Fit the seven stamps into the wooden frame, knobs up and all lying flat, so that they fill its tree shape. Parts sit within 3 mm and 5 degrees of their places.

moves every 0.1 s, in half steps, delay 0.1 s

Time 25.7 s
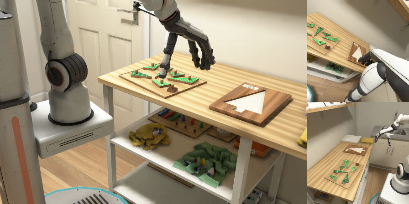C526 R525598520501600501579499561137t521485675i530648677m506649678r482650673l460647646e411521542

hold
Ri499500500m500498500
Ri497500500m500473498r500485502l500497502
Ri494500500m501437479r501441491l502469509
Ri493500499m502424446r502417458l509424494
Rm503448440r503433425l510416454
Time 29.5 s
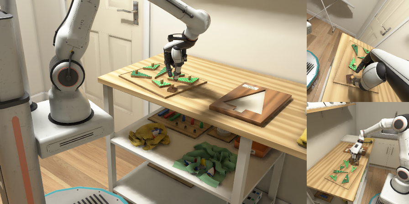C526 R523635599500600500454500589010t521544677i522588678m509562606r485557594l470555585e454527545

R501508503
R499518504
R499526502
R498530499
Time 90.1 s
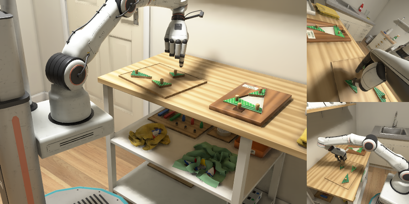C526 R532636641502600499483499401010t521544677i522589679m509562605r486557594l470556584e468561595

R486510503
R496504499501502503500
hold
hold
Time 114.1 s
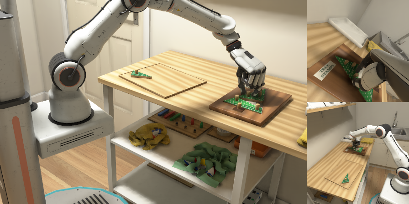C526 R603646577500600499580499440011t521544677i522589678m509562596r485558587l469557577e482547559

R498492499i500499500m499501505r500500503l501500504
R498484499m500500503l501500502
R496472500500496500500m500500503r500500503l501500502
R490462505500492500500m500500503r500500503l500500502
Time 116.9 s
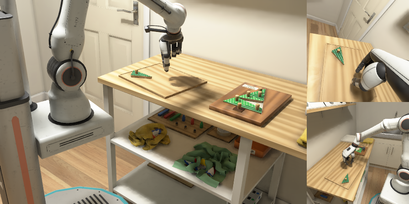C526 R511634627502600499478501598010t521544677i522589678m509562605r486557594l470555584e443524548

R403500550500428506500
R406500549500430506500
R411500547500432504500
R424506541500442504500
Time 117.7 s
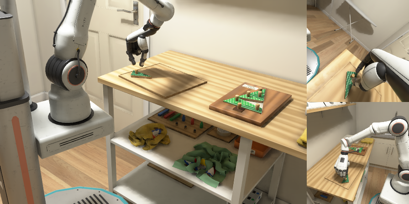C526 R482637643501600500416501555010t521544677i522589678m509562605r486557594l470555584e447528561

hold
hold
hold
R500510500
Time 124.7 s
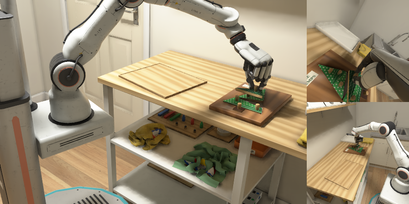C526 R607635564506600496574493433002t521550676i522582678m509564589r485560580l469559573e482545555

R503524499
R499510502
hold
hold
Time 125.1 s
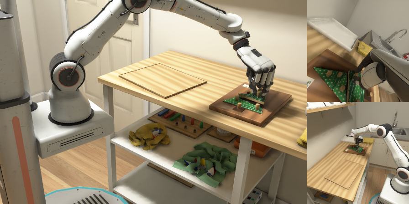C526 R609640563506600495572492431002t521550676i522582678m509564589r485560580l469559573e483547555

hold
R497500497498502499500
R496500494498504499500
R497500497500504500500
R498500499
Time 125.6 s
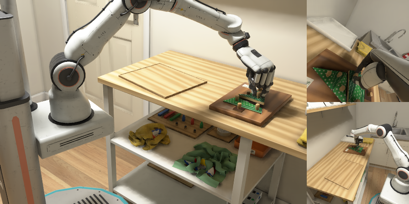C526 R608640562506600494571491430002t521550676i522582678m509564589r485560580l469559573e483547556

R498504499
R498506499
R498506499
R496506500
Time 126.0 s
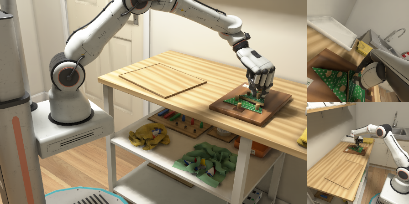C526 R608641562506600494570492429002t521550676i522582678m509564589r485560580l469559573e484548556

R492504503
R491502505
R495504502
R498508499501500503500
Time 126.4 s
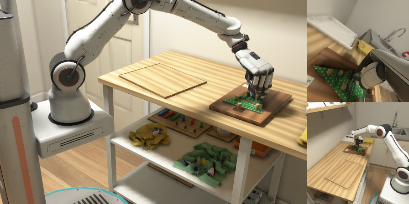C526 R607643563506600494570492429002t521550676i522582678m509564589r485560580l469559573e484548556

R501510496504500506500
R504508495506500507500
R504506495506500507500
R501504498
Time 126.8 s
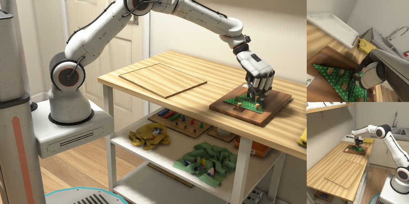C526 R608645563502600497570497429002t521550676i522582678m509564589r485560580l469559573e486550556

R498500499502500501500
hold
hold
hold
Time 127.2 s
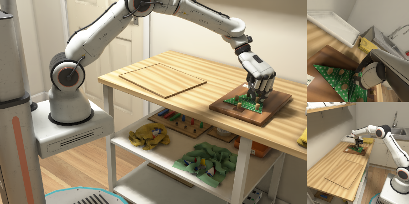C526 R608646563501600498570498429002t521550676i522582678m509564589r486561580l469559573e486550555

Rt501506498i501493498r500501499
Rt500502499i500498499
Rt500499500i500501500r500499500
Rt500499500i500501500r500499500
Rt500498500i500502500
Rt500498500i499502500
Rt500496500i499505500m500499502r500500502l500499502
Rm500500503r500497504l501498505
Rm500499510r500498508l500498504
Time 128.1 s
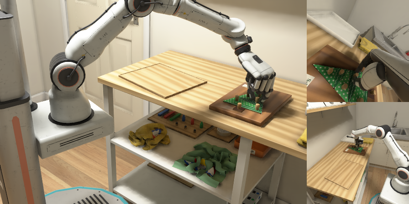C526 R608646563501600498570498429009t521545676i522588678m510563591r486558582l469558575e486550555

Rm500499506r500499506l502496505
Rm500497507r500500504l501497504
R498492499m499498506r500500503l501498504
R498482499r500500503
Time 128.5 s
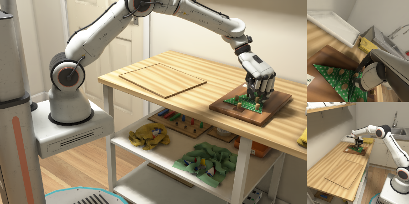C526 R608646563501600498570498429009t521545676i522589678m509560601r486557589l470554581e486550555

R498470495r500500503l501501502
R494460489m500501502r500500503
R487452473l500501502
R478446457502500501500m500501502
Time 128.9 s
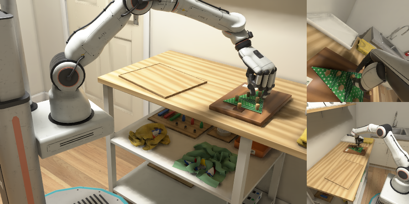C526 R607639561501600498571498429009t521545676i522590678m509560604r486557593l470555583e485548554

R473442442m500501502r500500501
R472438440502500501500m500501501
R477442450
R485444468
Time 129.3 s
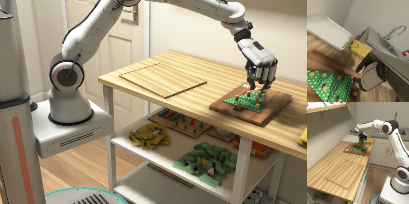C526 R602625548501600500571499429010t521545676i522589678m509561605r486557594l470555584e475538547

R491452486
R497456497
R498470499
R498480499
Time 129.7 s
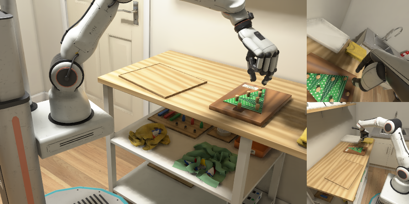C526 R601617547501600500571500429010t521545676i522589678m509562605r486557594l470555584e473537546

R498490499
hold
hold
hold
hold
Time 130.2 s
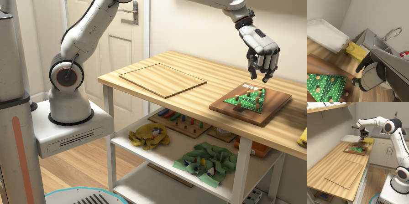C526 R601616547500600500571500429010t521545676i522589678m509562605r486557594l470555584e473537546

R496498500
hold
hold
hold
hold
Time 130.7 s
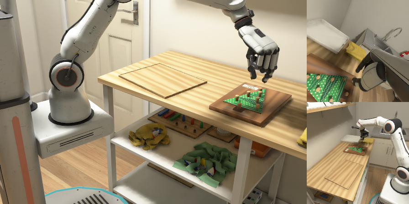C526 R601616547500600500571500429010t521545676i522589678m509562605r486557594l470555584e473536546

hold
hold
hold
hold
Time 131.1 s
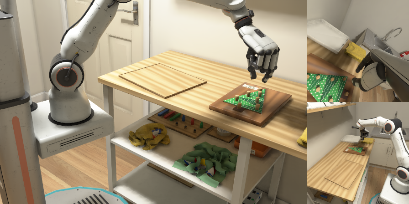C526 R601616547500600500571500429010t521545676i522589678m509562605r486557594l470555584e473536546

hold
hold
hold
hold
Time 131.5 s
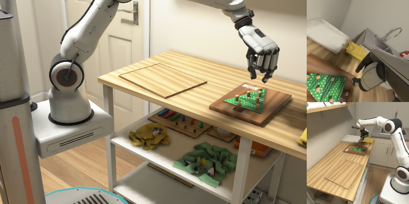C526 R601616547500600500571500429010t521545676i522589678m509562605r486557594l470555584e473536546

done
